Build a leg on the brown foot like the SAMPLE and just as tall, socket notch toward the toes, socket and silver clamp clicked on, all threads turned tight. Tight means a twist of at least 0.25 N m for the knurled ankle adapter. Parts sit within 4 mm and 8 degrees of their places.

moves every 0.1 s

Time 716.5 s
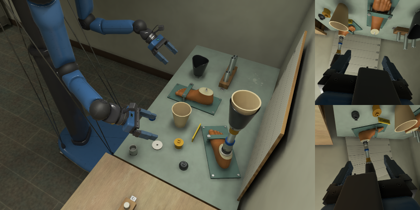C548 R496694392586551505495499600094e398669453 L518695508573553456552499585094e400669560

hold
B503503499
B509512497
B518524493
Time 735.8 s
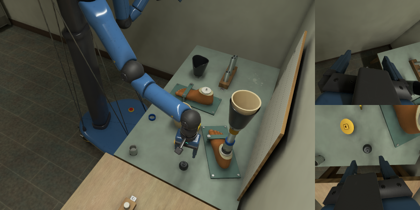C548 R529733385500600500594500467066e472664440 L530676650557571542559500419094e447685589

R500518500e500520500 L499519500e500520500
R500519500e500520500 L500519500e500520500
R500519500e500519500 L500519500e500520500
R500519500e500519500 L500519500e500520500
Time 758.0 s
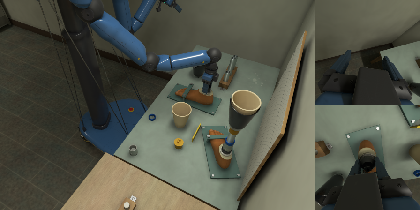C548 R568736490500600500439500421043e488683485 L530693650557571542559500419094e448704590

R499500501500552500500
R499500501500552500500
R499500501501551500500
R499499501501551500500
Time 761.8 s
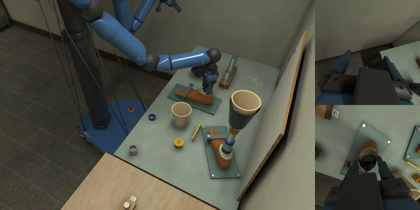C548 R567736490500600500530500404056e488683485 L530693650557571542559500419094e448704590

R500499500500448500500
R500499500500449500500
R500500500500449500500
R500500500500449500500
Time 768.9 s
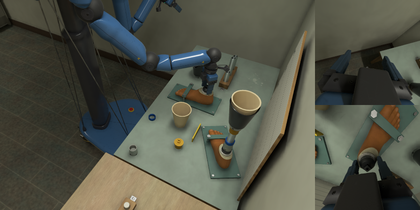C548 R567736490500600500470500596056e488683485 L530693650557571542559500420094e448704590

R500500499500477500500
R500499500500459500500
R500499500500451500500
R500500500500450500500
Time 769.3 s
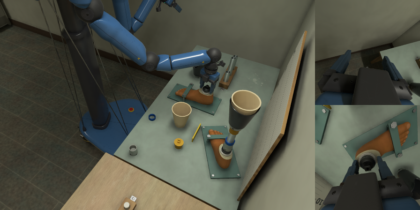C548 R568736490500600500421500562056e488683485 L530693650557571542559500419094e448704590

R500500500500449500500
R500500500500449500500
R500499500500450500500
R499499500500450500500
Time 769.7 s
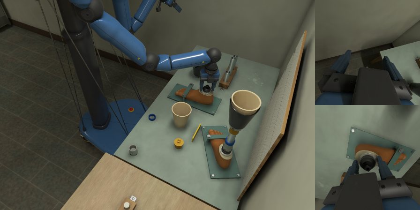C548 R568736490500600500400500490056e488683485 L530693650557571542559500419094e448704590

R499500500500449500500
R500500500500449500500
R500500500500449500500
R500500500500450500500
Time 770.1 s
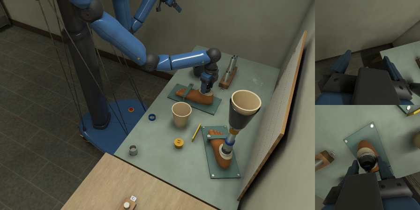C548 R568736490500600500436500424056e488683485 L530693650557571542559500419094e448704590

R500500500500450500500
R500499500500449500500
R500499500500449500500
R500500500500450500500
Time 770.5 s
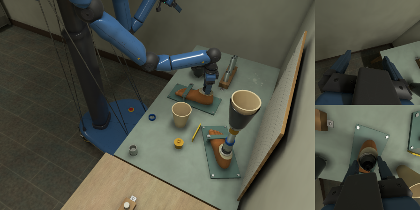C548 R568736490500600500507500400056e488683485 L530693650557571542559500419094e448704590

R499500500500450500500
R499500500500450500500
R500500500500449500500
R500500500499454500500
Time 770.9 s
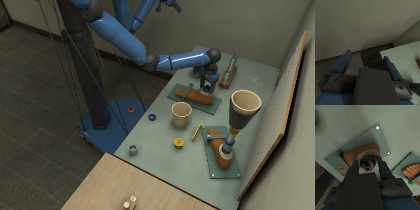C548 R568736490500600500573500432056e488683485 L530693650557571542559500419094e448704590

R500499500499473500500
R500499500500491500500
hold
R500500500500500500460
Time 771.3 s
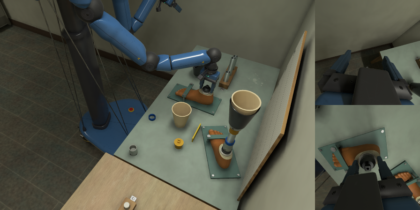C548 R568736490500600500583500444056e488683485 L530693650557571542559500419094e448704590

R500500500500500500460
R499500500500500500460
R499500500500501500460
R499500500500501500490
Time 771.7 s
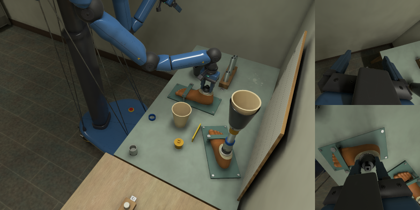C548 R568736490500600500583500444043e488683485 L530693650557571542559500419094e448704590

R499500500500500500490
R499500500500504500490
R499500500500521500500
R499500500500538500500
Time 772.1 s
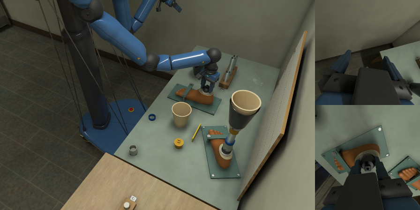C548 R568736490500600500569500428043e488683485 L530693650557571542559500419094e448704590

R499500500500545500500
R499500500500546500500
R499500500500546500500
R499500500500546500500
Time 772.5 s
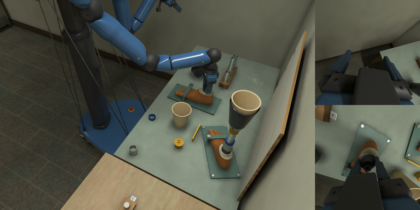C548 R568736490500600500507500400043e488683485 L530693650557571542559500419094e448704590

R499500500500546500500
R499500500500546500500
R499500500500545500500
R499500500500546500500
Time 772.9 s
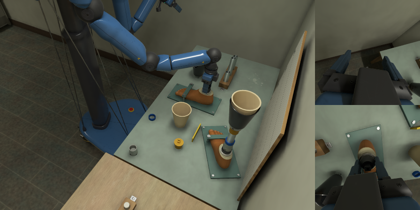C548 R568737490500600500442500419043e488683485 L530693650557571542559500419094e448704590

R499500500500546500500
R499500500500544500500
R499500500500534500500
R499500500500525500500
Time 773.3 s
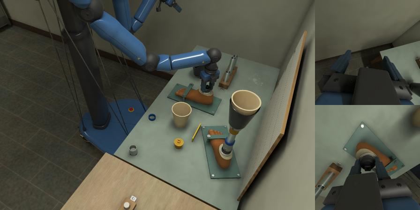C548 R568737490500600500407500464043e488683485 L530693650557571542559500419094e448704590

R499500500500522500500
R499500500500521500500
R499500500500521500500
R499500500500521500500
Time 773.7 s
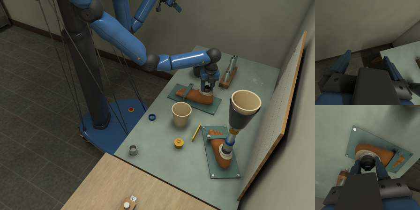C548 R568737490500600500400500495043e488683485 L530693650557571542559500419094e448704590

R499500500500521500500
R499500500500521500500
R499500500500522500500
R499500500500521500500
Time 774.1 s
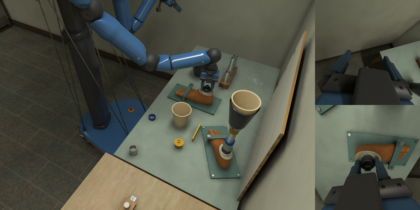C548 R568737490500600500403500525043e488683485 L530693650557571542559500419094e448704590

R500499500500495500500
R500499500500488500500
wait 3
R500500500500500500521
hold
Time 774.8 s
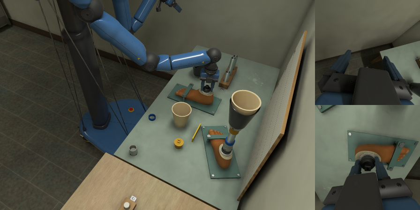C548 R568737490500600500402500517042e488683485 L530693650557571542559500419094e448704590

hold
hold
hold
R499499500
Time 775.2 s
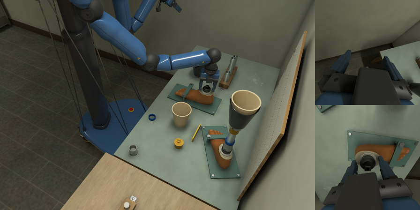C548 R568737490500600500402500518063e488683485 L530693650557571542559500419094e448704590

R499496500
R500486500
R500476499499500500500
R500474493497500501500
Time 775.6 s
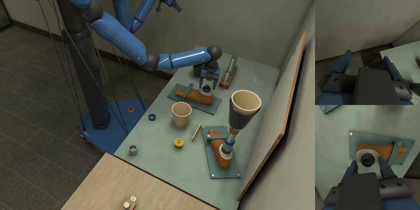C548 R568731490500600499402500518063e488682485 L530693650557571542559500419094e448704590

R500478484493499501497
R499486467488497502500
R497494453485496503500
R492498445484496503500
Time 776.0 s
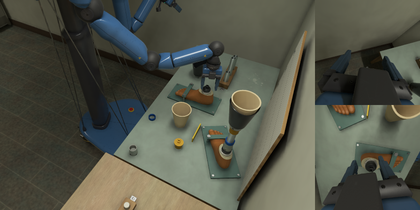C548 R567725477498599483401500514063e490681483 L530693650557571542559500419094e448704590

R487498444483496502500
R482498446484497501500
R477498448485499501500
R471498451487500502500
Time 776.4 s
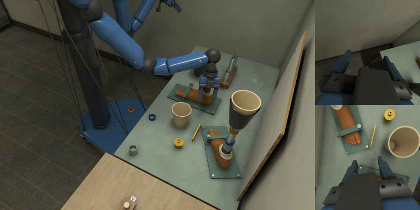C548 R560724453496592461401500510060e484686479 L530693650557571542559500419094e448704590

R467498455488501502500
R463499459490503501500
R459499462491504501500
R455500466492506501500
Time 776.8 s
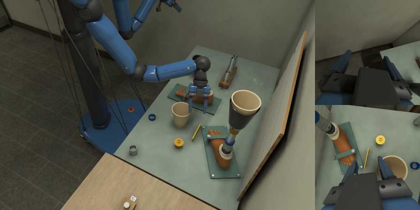C548 R544723434493585448401500513060e471694475 L530693650557571542559500419094e448704590

R453501470493507501500
R452503474494507502500
R451504477495507502500
R450505479496508501500
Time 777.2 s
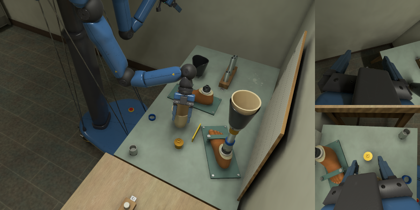C548 R523724422486580442403500524060e457700475 L530693650557571542559500419094e448704590

R449507481496509501500
R448509484497509501500
R448510485497509502500
R448513486497510502500
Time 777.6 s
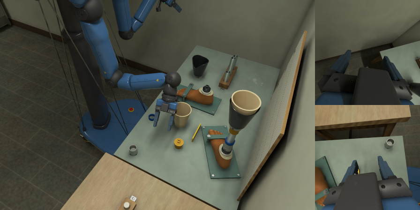C548 R500728415477577441407500536060e441703477 L530693650557571542559500419094e448704590

R449516487498510501500
R450518488498510501500
R452521489497509502500
R459525489496508502500
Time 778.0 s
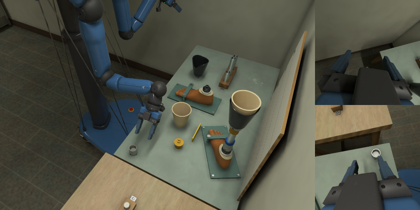C548 R478736409467575442413500550060e429704482 L530693650557571542559500419094e448704590

R467527490496507502500
R480522492497505502500
R491515494498503502500
R497507497
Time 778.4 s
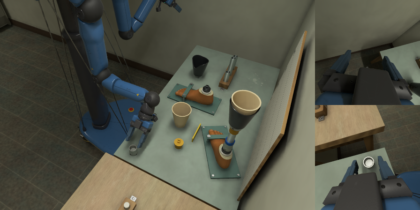C548 R468746405460571442417500556060e425704484 L530693650557571542559500419094e448704590

R500502500
hold
hold
R497511496
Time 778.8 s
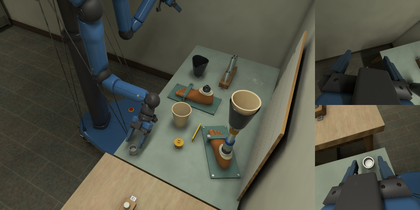C548 R468746405460571442417500557060e425704484 L530693650557571542559500419094e448704590

R494523493
R494522493
R496514496
R499507498
